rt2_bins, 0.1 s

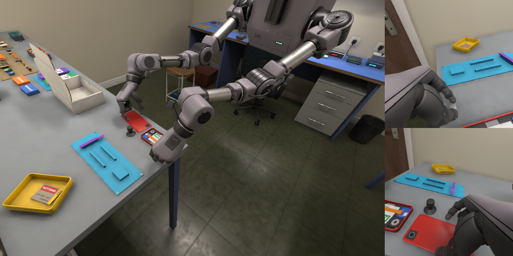R 736 -127 30, -8 38 -92, 100 9 -5, 37, tips 15 11 125, 24 82 126, 5 43 74, -11 40 66, -27 38 60. L 764 128 35, 9 -41 -91, -93 -36 7, 5, tips 14 -29 125, 21 -54 126, 5 -44 64, -12 -41 57, -27 -38 52. Base. Camera 932 494 521, -49 -56 -67, -80 60 8

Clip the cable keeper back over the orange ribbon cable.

0 128 128 128 128 128 128 156 128 128 128 128 128 128 128 128 128 128 128 128 128 128 128 116 119 128 128 128 129 255 128 127 128 128 130 127 128 128 128 128 128 128 128 128 128 128 128 128
